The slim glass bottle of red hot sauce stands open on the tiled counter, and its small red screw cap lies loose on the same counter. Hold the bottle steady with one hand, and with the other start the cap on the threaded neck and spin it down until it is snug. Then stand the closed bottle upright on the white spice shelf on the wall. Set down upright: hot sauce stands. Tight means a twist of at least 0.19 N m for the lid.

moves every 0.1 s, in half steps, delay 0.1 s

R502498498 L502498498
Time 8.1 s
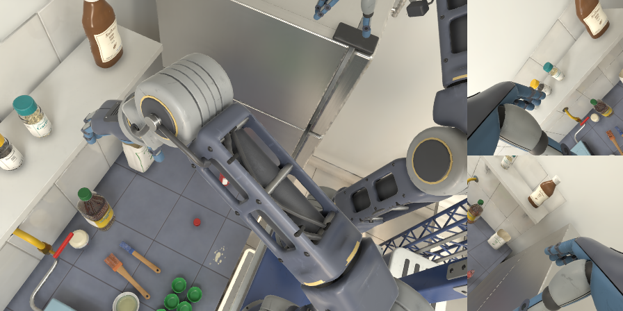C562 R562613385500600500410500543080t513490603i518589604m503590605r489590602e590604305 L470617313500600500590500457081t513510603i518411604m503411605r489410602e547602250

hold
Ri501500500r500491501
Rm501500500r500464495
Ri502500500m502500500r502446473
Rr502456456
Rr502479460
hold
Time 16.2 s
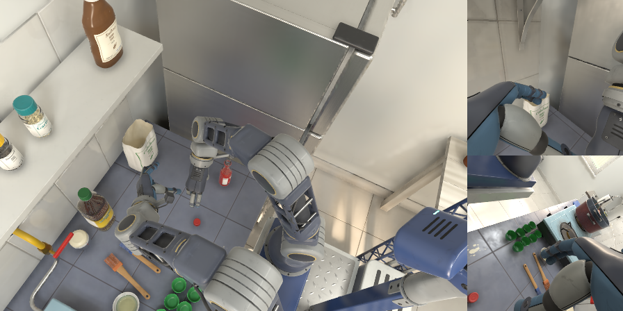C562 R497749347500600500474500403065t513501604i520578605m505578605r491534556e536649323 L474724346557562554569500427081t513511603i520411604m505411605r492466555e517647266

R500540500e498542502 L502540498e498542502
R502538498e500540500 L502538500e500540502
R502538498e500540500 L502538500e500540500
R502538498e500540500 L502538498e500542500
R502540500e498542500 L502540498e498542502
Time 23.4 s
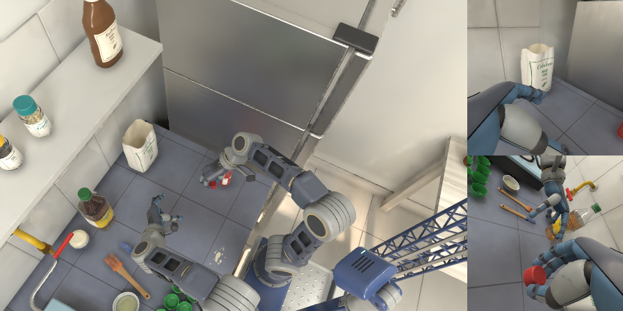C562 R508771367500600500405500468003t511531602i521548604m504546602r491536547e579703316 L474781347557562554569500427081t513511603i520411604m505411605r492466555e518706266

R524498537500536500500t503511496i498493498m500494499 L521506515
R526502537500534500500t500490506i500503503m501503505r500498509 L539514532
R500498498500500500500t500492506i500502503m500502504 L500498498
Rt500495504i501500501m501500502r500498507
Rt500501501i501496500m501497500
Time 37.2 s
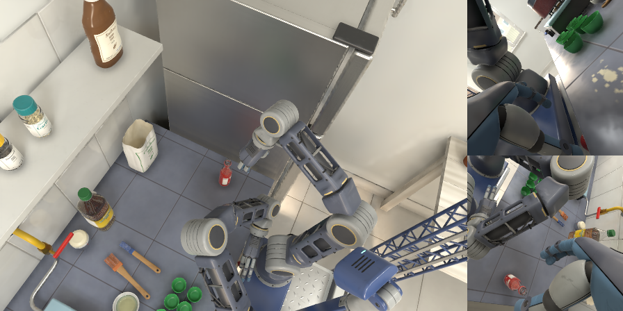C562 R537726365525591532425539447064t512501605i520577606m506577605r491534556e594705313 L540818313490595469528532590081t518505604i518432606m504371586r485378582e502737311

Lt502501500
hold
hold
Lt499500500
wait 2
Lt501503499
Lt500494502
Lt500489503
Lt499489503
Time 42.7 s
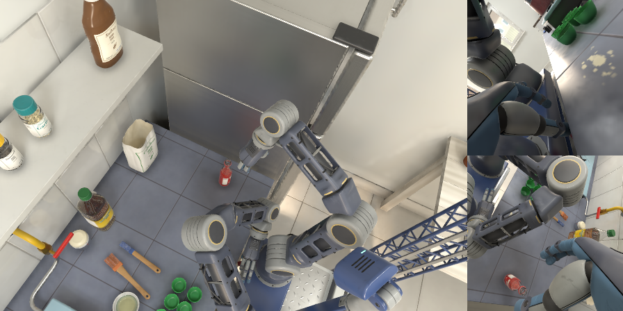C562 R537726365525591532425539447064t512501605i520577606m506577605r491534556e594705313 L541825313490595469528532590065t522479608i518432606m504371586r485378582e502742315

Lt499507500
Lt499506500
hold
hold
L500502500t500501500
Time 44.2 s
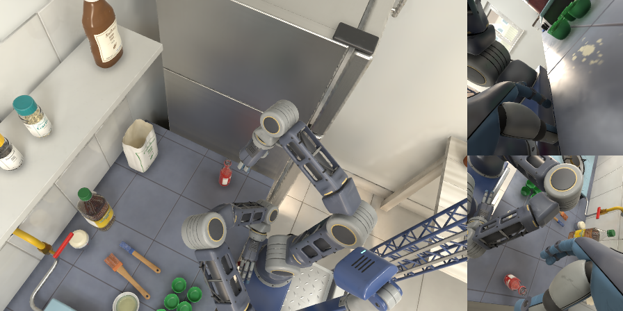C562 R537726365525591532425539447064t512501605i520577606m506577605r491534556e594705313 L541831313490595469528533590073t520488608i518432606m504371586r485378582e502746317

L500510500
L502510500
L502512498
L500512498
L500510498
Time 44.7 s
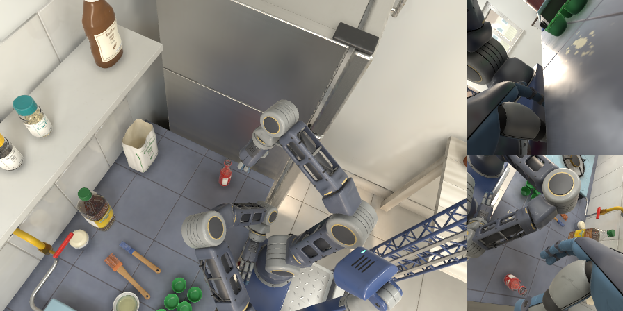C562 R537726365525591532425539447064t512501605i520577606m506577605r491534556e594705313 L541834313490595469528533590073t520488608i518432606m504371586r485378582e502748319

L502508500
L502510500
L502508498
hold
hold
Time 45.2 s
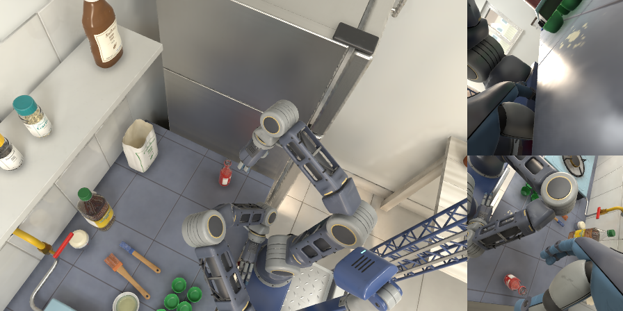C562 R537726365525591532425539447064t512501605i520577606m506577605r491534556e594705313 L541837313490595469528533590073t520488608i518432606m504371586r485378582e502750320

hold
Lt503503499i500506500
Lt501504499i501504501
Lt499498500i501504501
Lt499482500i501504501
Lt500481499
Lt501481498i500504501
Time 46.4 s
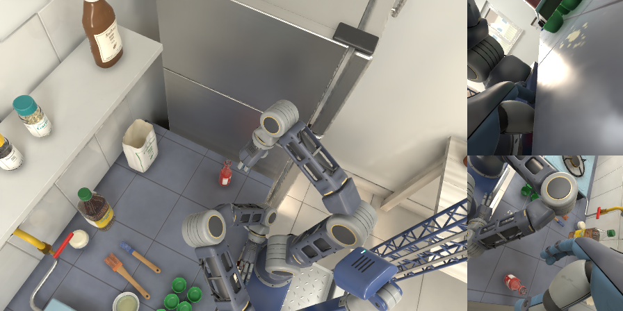C562 R537726365525591532425539447064t512501605i520577606m506577605r491534556e594705313 L541837313490595469528532590045t521466605i519444607m504371586r485378582e502750320

Lt500496498i499506499
Lt501493497i500505499
Lt501490496i500506498
Lt501486494i500506499
Lt501482491
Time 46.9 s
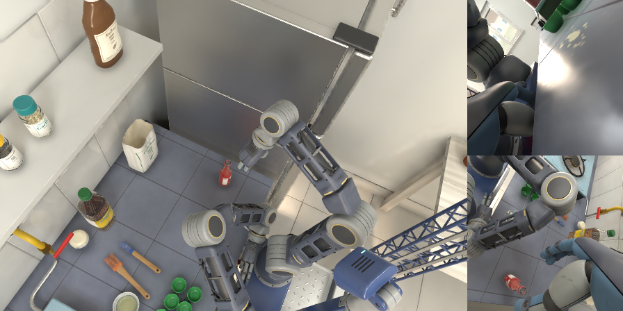C562 R537726365525591532425539447064t512501605i520577606m506577605r491534556e594705313 L541837313490595469528532590040t522463604i518449607m504371586r485378582e502750320

Lt501483491i499508498
Lt501486492i499510497
L500496500
L500494500
L498490500
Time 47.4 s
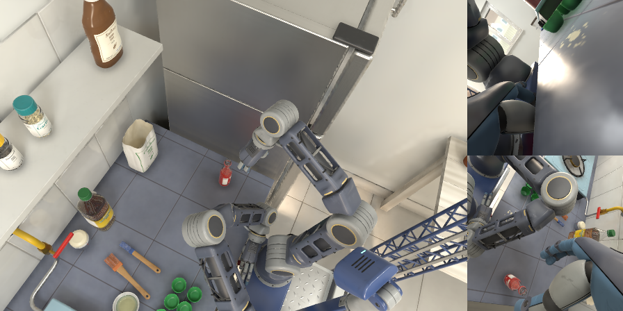C562 R537726365525591532425539447064t512501605i520577606m506577605r491534556e594705313 L542836313490595469528532590037t523459602i518447607m504371586r485378582e502750320

L496486500t490486493
L496482500
L498480500t493488494
L500480500t499489495
L500480500t502490495
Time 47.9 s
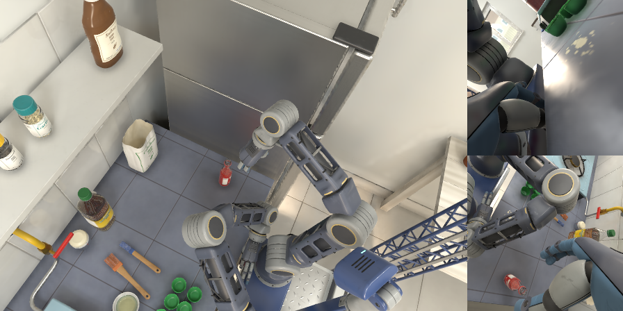C562 R537726365525591532425539447064t512501605i520577606m506577605r491534556e594705313 L541833313490595469528533590036t516457601i518447607m504371586r485378582e502747318

L502476498
L502474498
L500472498
L500472498
L502472498
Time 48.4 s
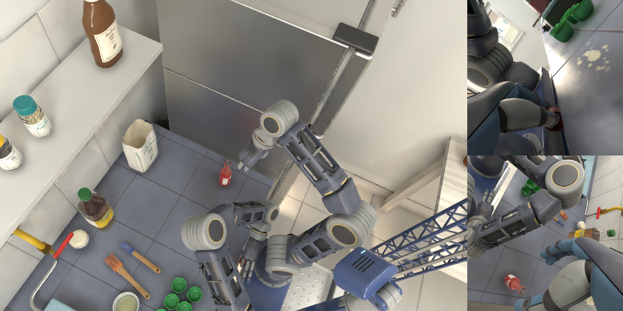C562 R537726365525591532425539447064t512501605i520577606m506577605r491534556e594705313 L541827313490595469528532590036t519458601i518447607m504371586r485378582e502744315

L502472500e507478486
L498472500
L496474500
L496476502
L496476504
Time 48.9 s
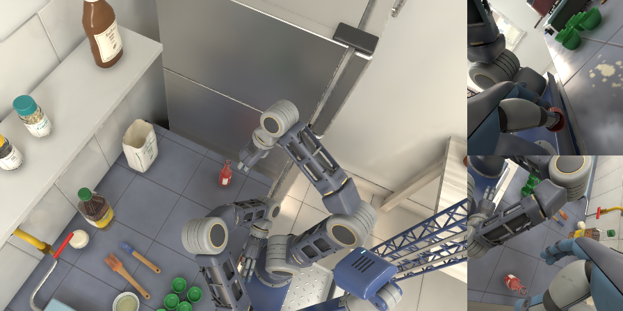C562 R537726365525591532425539447064t512501605i520577606m506577605r491534556e594705313 L541820313490595469528532590036t519458601i518447607m504371586r485378582e502738311

L494478502
L494480502
L498486500
hold
hold
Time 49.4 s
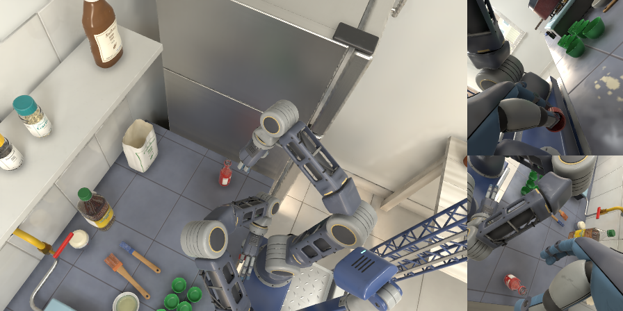C562 R537726365525591532425539447064t512501605i520577606m506577605r491534556e594705313 L539814314490595469528532590036t519458601i518447607m504371586r485378582e502735308

hold
hold
L498498502498492500500
L496498502498484500500
L494498504496476502500
L494496506496472502500
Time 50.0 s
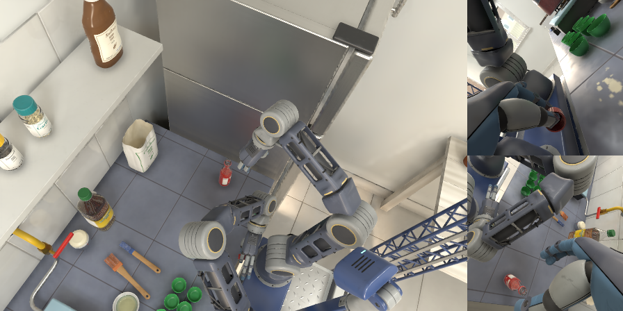C562 R537726365525591532425539447064t512501605i520577606m506577605r491534556e594705313 L539814314493594467521534592036t519458601i518447607m504371586r485378582e501735308

L492496508494470502500
L490496510494466502500
L490496510494464502500
L488496511494464502500
L485496513494464502500
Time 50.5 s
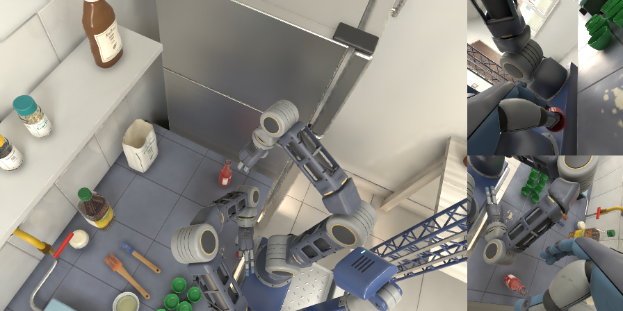C562 R537726365525591532425539447064t512501605i520577606m506577605r491534556e594705313 L536814317503592461491539592036t519458601i518447607m504371586r485378582e496737306

L485496513494464502500
L485496513494464502500
L483496515494464502500
L481496517494464502500
L481496519494466500500
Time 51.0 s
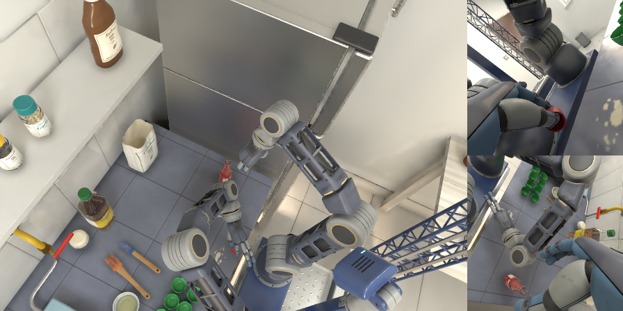C562 R537726365525591532425539447064t512501605i520577606m506577605r491534556e594705313 L532813321515590458460544580036t519458601i518447607m504371586r485378582e490739302

L481496521494466500500
L481496523492464502500
L477496523492464502500
L477496525494464502500e489502488
L475496527494464502500
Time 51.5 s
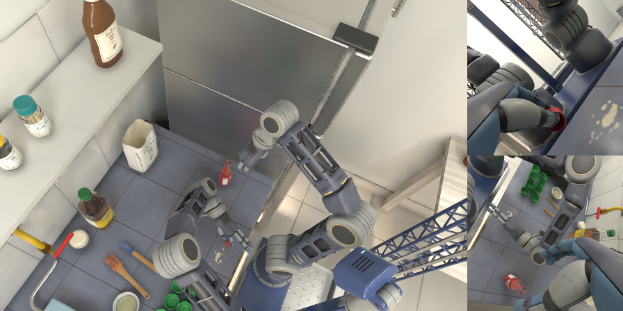C562 R537726365525591532425539447064t512501605i520577606m506577605r491534556e594705313 L526812327529587460436549560036t519458601i518447607m504371586r485378582e484741298

L475496529492466502500
L473496531492466502500
L473496533492464502500
L471498535492464502500
L468498537492464502500
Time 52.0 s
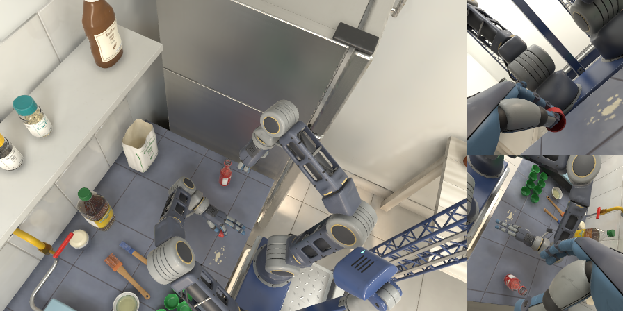C562 R537726365525591532425539447064t512501605i520577606m506577605r491534556e594705313 L519811336540585465420551531036t519458601i518447607m504371586r485378582e481743295

L466498539492464502500
L466500541494466502500
L466502543494468502500
L466502543494472500500
L468504541494474500500
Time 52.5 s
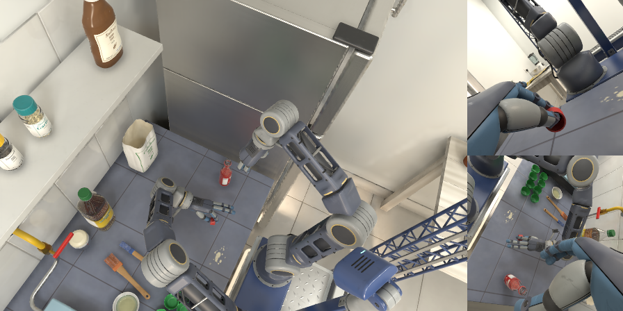C562 R537726365525591532425539447064t512501605i520577606m506577605r491534556e594705313 L509811348549583473414551501036t519458601i518447607m504371586r485378582e477747294

L470506537494476502500
L475514535494480502500
L479520531496482500500
L485528519498488500500
L492530510498494500500
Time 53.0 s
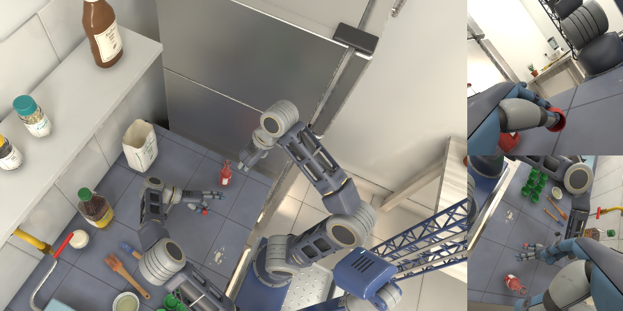C562 R537726365525591532425539447064t512501605i520577606m506577605r491534556e594705313 L502816358554582479416551481036t519458601i518447607m504371586r485378582e474753297

L498528504
L500522500
hold
hold
hold
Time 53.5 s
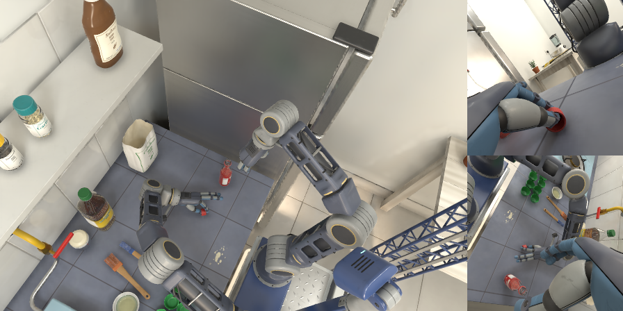C562 R537726365525591532425539447064t512501605i520577606m506577605r491534556e594705313 L501821359554581479416551480036t519458601i518447607m504371586r485378582e473758298

Lt497518505i500495501m500507507r502506507
Lt495520505i500491501
Lt499518505i499491501m499507507r502507506
Lt503505502i499491501m499507506r502507506
Lt502505501i499491500m500508506r501507506
Lt504501499i500491500m500508506r501507505
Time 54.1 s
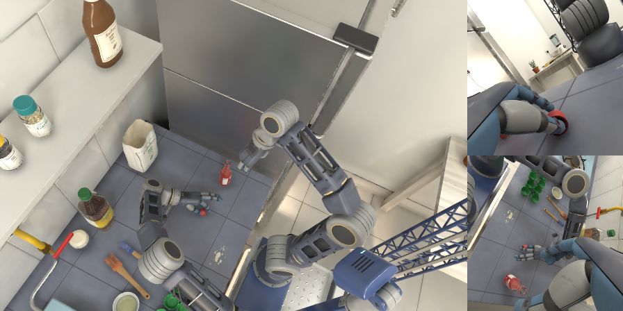C562 R537726365525591532425539447064t512501605i520577606m506577605r491534556e594705313 L501821359554581479416551480049t517471606i517438608m503380594r487386590e473758298

L502502498t504495497i500491499m500508505r501508505
Lt503492497i500491499m500508505r501508505
Lt502493498i501491499m500508505r501508504
Li500491499m500508504r500508504
Li501491498r500508504
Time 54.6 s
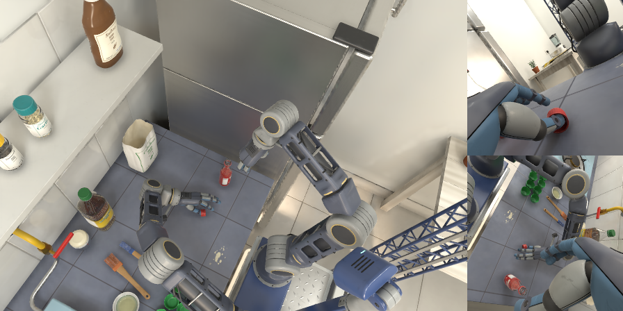C562 R537726365525591532425539447064t512501605i520577606m506577605r491534556e594705313 L501821359554581479416551480044t521465603i517424607m503392602r489398598e473758298

Li500493498r500507503
Lm500503501
L496498498i500495498
L492498498i500495498m500502500r500502500
L488498498m500502500r500502500
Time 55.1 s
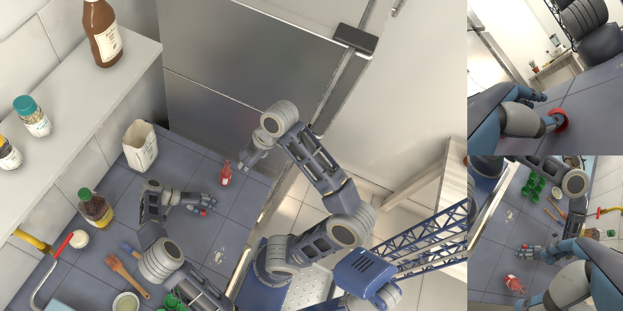C562 R537726365525591532425539447064t512501605i520577606m506577605r491534556e594705313 L501821359554581479416551480043t522463603i518415606m503399605r489407602e473758298

L484498497m500502500
L482498497m500503500r500501500
L484496497m500503500
L486492497m500503500
L486486497m500503500
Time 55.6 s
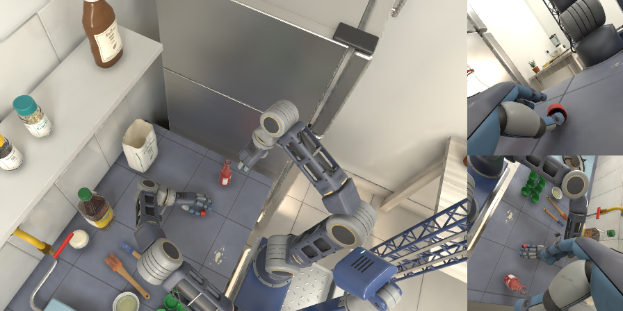C562 R537726365525591532425539447064t512501605i520577606m506577605r491534556e594705313 L497821358554581479416551480041t522463603i518415605m503403605r489410602e472760298

L490472498500498502500m500503500
L498456500502496504500m500503500
L504452498504490508500m500503500
L508460496503482514500m500503500
L510468496503476520500e525428465
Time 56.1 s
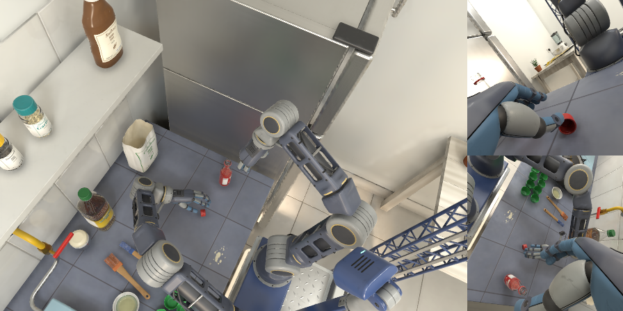C562 R537726365525591532425539447064t512501605i520577606m506577605r491534556e594705313 L494813358552583482415548477039t522463603i518414605m503408605r489410602e473753295

L514476497505474522500
L514482497505472524500m500501500
L514486497505472524500
L516488497505472524500
L516492497507472524500
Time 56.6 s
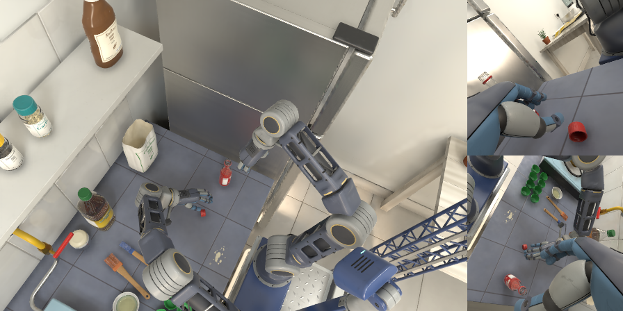C562 R537726365525591532425539447064t512501605i520577606m506577605r491534556e594705313 L497808358536593497415531457038t522463603i518414605m503410605r489410602e481734284

L516492497507472524500
L516494497505472524500
L516494497505472524500
L516496497505472524500
L516496499505472524500
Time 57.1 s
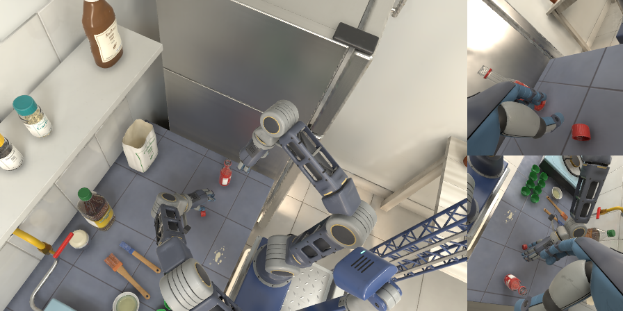C562 R537726365525591532425539447064t512501605i520577606m506577605r491534556e593705313 L500806358513599508424515437038t522463603i518414605m503410605r489410602e494720276

L518496499505472524500
L518498499505472524500
L518498499507472524500
L518498499507472524500
L516500497505472524500
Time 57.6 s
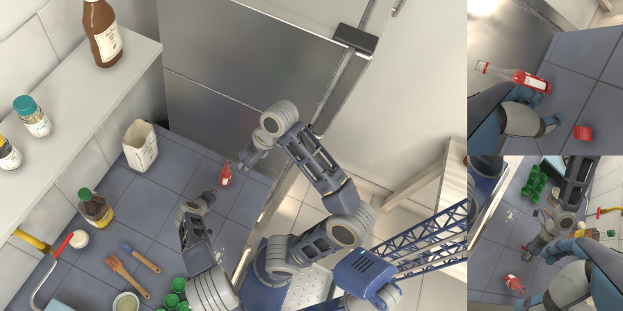C562 R537726365525591532425539447064t512501605i520577606m506577605r491534556e593705313 L504806358488598513442504419038t522463603i518414605m503410605r489410602e509711270

L516500499505472524500
L516500501505472524500
L518502501505472524500
L518502501505472524500e555490514
L516500501507472524500e541494516
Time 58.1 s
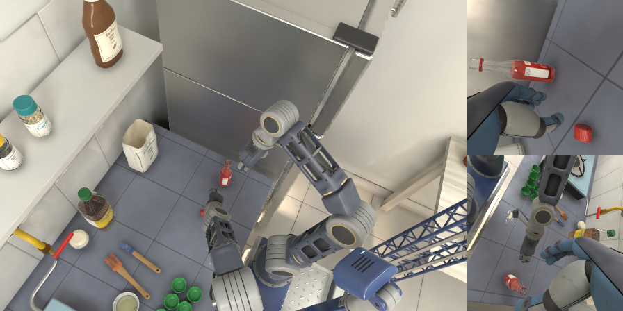C562 R537726365525591532425539447064t512501605i520577606m506577605r491534556e593705313 L508807358460591510468497405039t522463603i518413605m503410605r489410602e526706271

L516502499505472524500
L516504499505472524500
L516506501505472524500
L514504501505474522500
L514502501505478520500
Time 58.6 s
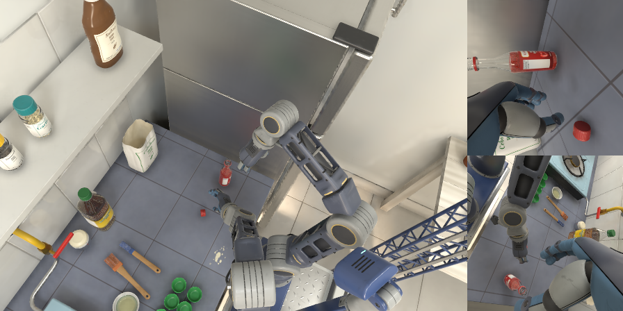C562 R537726365525591532425539447064t512501605i520577606m506577605r491534556e594705313 L511808358441581502492497400039t522463603i518413605m503410605r489410602e530707277

L512502500503480518500
L510504500503482516500
L506502498501488512500
hold
hold
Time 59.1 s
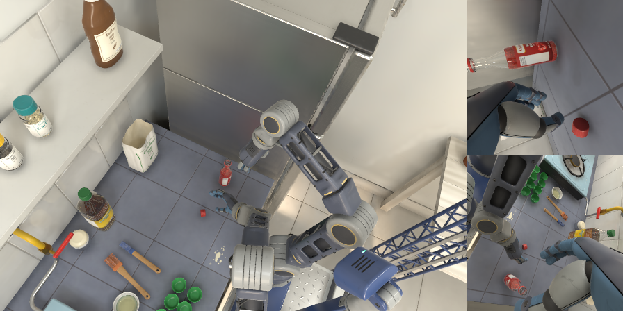C562 R537726365525591532425539447064t512501605i520577606m506577605r491534556e594705313 L513808358430571493510500401039t522463603i518413605m503410605r489410602e531710286

hold
hold
L500498500
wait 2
Lt498506501i498503501m500509500r500508501
Lt491537502i495505501m501545482r501544489
Lt492540502i496498499m502551458r502556462
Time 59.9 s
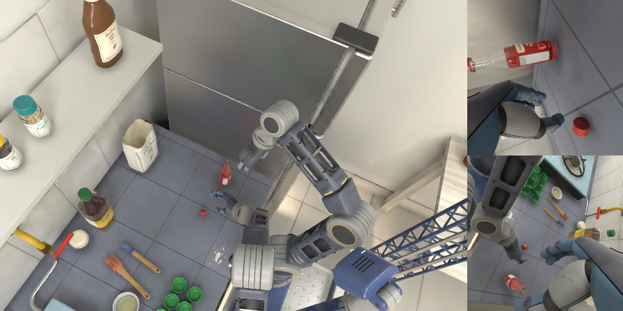C562 R537726365525591532425539447064t512501605i520577606m506577605r491534556e594705313 L513808358430571492510500401038t521466604i517414605m503416605r489415603e531710286

Lt493534500r502543456
Lt497521497
Li499498499
Lm500501497r500500495
Lr500499496
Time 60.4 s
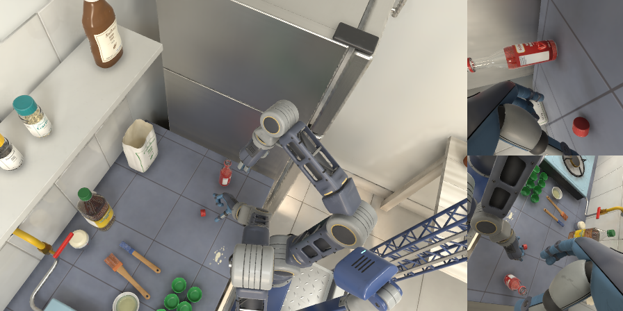C562 R537726365525591532425539447064t512501605i520577606m506577605r491534556e594705313 L513808358430571492510500401059t513509604i513412604m505463564r491468559e531710286

Lm500500499
hold
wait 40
L488518498500498500500t499488501i500509501
L476536497500496500500t499484501i500512501
L474540497500496500500i500511500
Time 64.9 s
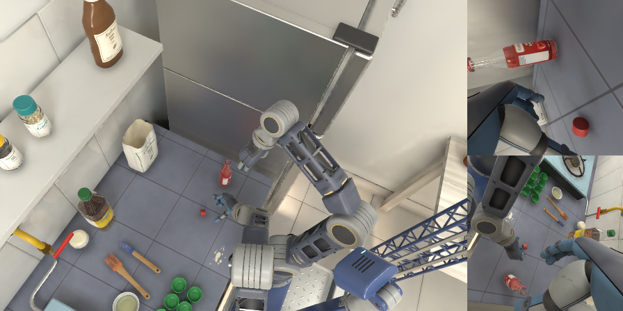C562 R537726365525591532425539447064t512501605i520577606m506577605r491534556e594705313 L512810358430571492511500401056t513508604i513415605m505463562r491466556e530711288

L478534497t500489500
L478528497502498500500t500495500i500506499
L480522497t500495500i500504500
L482518497i500505500
L486514497t500495500i500504500
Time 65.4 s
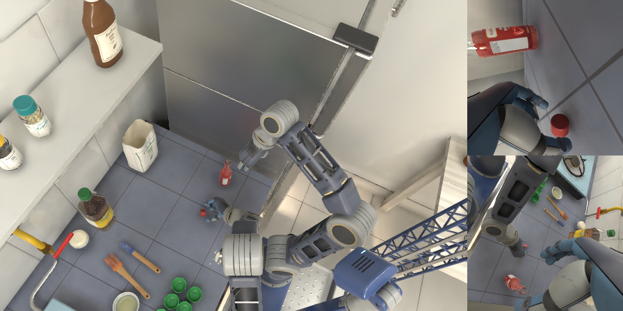C562 R537726365525591532425539447064t512501605i520577606m506577605r491534556e594705313 L505819357430571491514500401032t512491605i513430605m505463562r491466556e525715295

L492508498t500499500i500502500
Lt501493499i501507499m500500499r500500499
Lt500501500i500499500m500501500r500499500
Li500499500m500500501r501500500
Lm500500501r500500501
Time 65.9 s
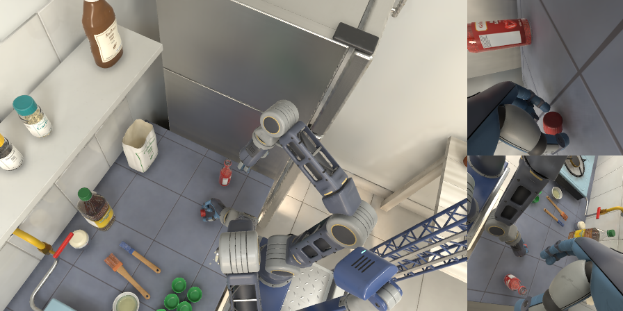C562 R537726365525591532425539447064t512501605i520577606m506577605r491534556e594705313 L503821357430571491513500401024t513486604i513435605m505464562r491466555e524716296

Li500499500
Lt500495500i500505500
hold
Lt500495500i500505500
Lt500495500i500505500
Lt500496500i500505500
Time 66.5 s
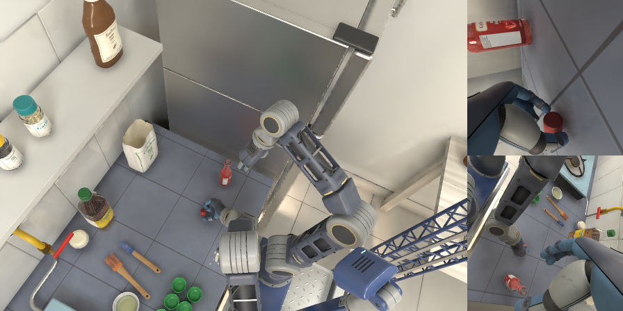C562 R537726365525591532425539447064t512501605i520577606m506577605r491534556e594705313 L503821357430571491513500401020t512484605i513438605m505463563r491466556e524716296

Lt500496500i500505500
Lt500496500i500505500
Lt500495500i500505500
Lt500496499i500504499m500500499r500500499
Lt501492498i501508498m500500498r500500498
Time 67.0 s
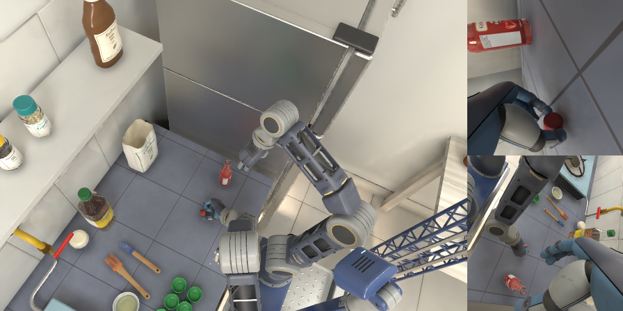C562 R537726365525591532425539447064t512501605i520577606m506577605r491534556e594705313 L503821357430571491513500401014t513480605i513443606m505463563r491466556e524716296

Lt501487496i502512496m500500497r500500497
hold
Lt501486496i502513496m500500497r500500498
Lt501487497r500500498
Lm500500497r500500498
hold
Lm500500497r500500498
